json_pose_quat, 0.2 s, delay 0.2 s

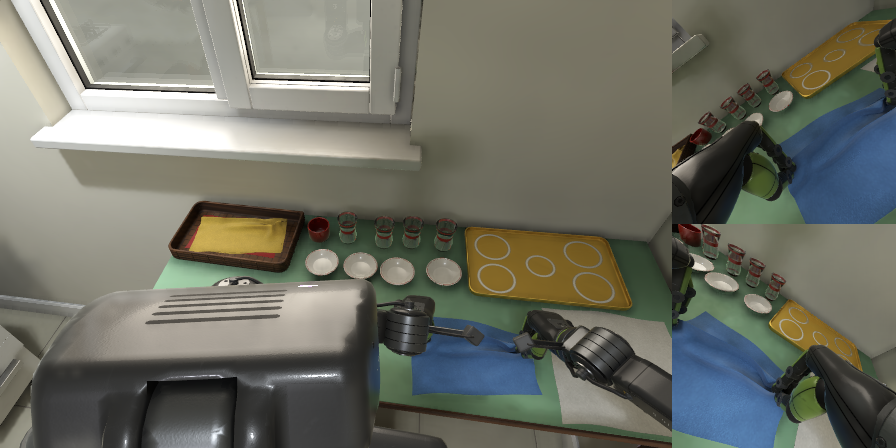R 416 -347 46, 1 12 -99, 100 6 2, 0, tips 13 37 122, 23 45 124, 4 50 122, -10 43 56, -22 42 51. L 416 -152 48, 2 -12 -99, -100 4 -2, 0, tips 14 -36 122, 22 -41 122, 7 -48 123, -10 -43 56, -22 -42 51. Base. Camera -32 -86 819, 68 16 -71, 18 -98 -5
{"right": {"position": [0.416, -0.347, 0.046], "rotation": [0.039, -0.686, -0.725, -0.047], "gripper": 0.000, "thumb": [0.013, 0.037, 0.122], "index": [0.023, 0.045, 0.124], "middle": [0.004, 0.050, 0.122], "ring": [-0.010, 0.043, 0.056], "little": [-0.022, 0.042, 0.051]}, "left": {"position": [0.416, -0.152, 0.048], "rotation": [0.038, 0.689, -0.722, 0.050], "gripper": 0.000, "thumb": [0.014, -0.036, 0.122], "index": [0.022, -0.041, 0.122], "middle": [0.007, -0.048, 0.123], "ring": [-0.010, -0.043, 0.056], "little": [-0.022, -0.042, 0.051]}, "base": [0.000, 0.000, 0.000]}

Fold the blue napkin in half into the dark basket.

{"right": {"thumb": [0.018, 0.061, 0.112], "index": [0.018, 0.033, 0.118], "middle": [0.005, 0.042, 0.118]}, "left": {"position": [0.412, -0.153, 0.049], "rotation": [0.034, 0.690, -0.722, 0.041], "gripper": 0.016, "thumb": [0.015, -0.025, 0.124], "index": [0.024, -0.067, 0.126], "middle": [0.007, -0.067, 0.125], "ring": [-0.010, -0.041, 0.062], "little": [-0.021, -0.040, 0.055]}}
